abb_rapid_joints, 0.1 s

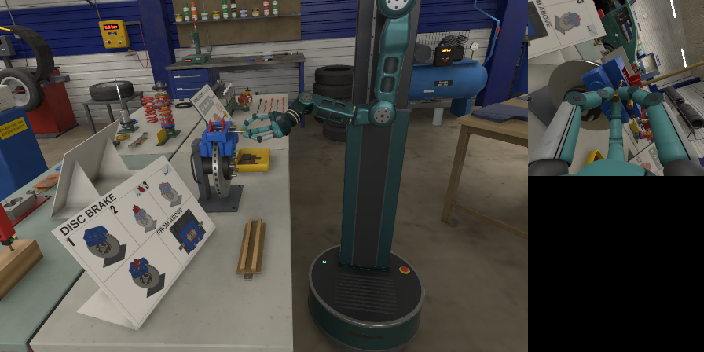R joints 93 -5 109 54 -69 8, 192 -463 288, 30 -95 -12, -79 -32 53, 7, tips 0 -11 152, 10 6 151, -10 6 152. Torso joints 792. Base. Camera 1235 -139 656, -86 -22 -45, -22 97 -6
MoveAbsJ [92.6,-4.7,108.8,54.4,-68.6,7.6], vmax, fine, tool0;
g_MoveTo 6.6;
Set_thumb [0.0,-11.4,151.5];
Set_index [9.9,5.7,151.2];
Set_middle [-10.3,5.9,151.8];
Set_torso [792.0];
Set_base [0.0,0.0,0.0];

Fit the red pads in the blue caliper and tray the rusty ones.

MoveAbsJ [91.6,-0.4,104.2,54.0,-67.6,8.0], vmax, fine, tool0;
g_MoveTo 24.5;
Set_thumb [0.0,13.4,135.5];
Set_index [-21.0,-11.7,125.5];
Set_middle [21.3,-12.8,124.8];
